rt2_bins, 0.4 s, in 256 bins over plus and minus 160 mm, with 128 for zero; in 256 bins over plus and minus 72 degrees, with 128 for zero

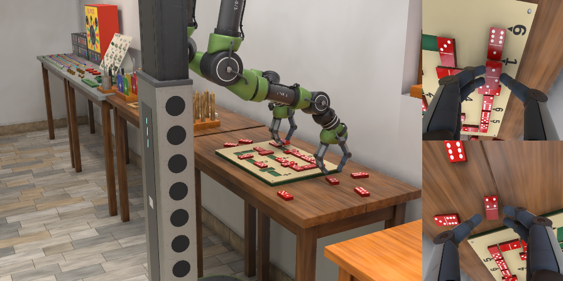R 377 -230 850, 0 0 -100, -99 16 0, 36, tips 0 -27 145, 12 26 147, -12 26 147. L 381 112 856, 0 1 -100, 99 14 0, 23, tips 0 20 145, 12 -19 147, -12 -20 146. Base. Camera -585 -1649 1452, 34 90 -29, 93 -36 -2

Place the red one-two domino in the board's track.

0 128 128 125 128 128 128 183 128 128 128 128 128 128 128 128 128 129 127 124 128 128 128 239 128 128 128 128 128 128 128 128 128 128 128 128
